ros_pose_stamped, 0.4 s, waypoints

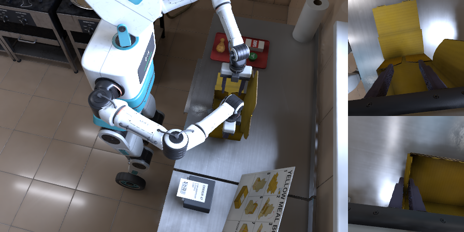R 515 -92 892, 0 0 -100, -9 100 0, 13. L 502 113 939, 1 -5 -100, 100 5 1, 68. Base. Camera 474 -759 2185, -14 47 -87, 97 25 -2
right_pose: {position: {x: 0.5154, y: -0.0917, z: 0.8915}, orientation: {x: -0.043, y: 0.999, z: 0.000, w: 0.001}}
right_gripper: {position: 0.0126}
left_pose: {position: {x: 0.5021, y: 0.1134, z: 0.9386}, orientation: {x: 0.688, y: 0.725, z: -0.014, w: 0.021}}
left_gripper: {position: 0.0675}
base: {forward: 0.0000, left: 0.0000, turn_left: 0.000}

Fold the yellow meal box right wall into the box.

right_pose: {position: {x: 0.5165, y: -0.0957, z: 0.8892}, orientation: {x: -0.043, y: 0.999, z: -0.026, w: -0.001}}
right_gripper: {position: 0.0098}
left_pose: {position: {x: 0.5011, y: 0.0943, z: 0.9554}, orientation: {x: 0.670, y: 0.733, z: -0.082, w: 0.087}}
left_gripper: {position: 0.0755}
base: {forward: 0.0000, left: -0.0001, turn_left: 0.000}
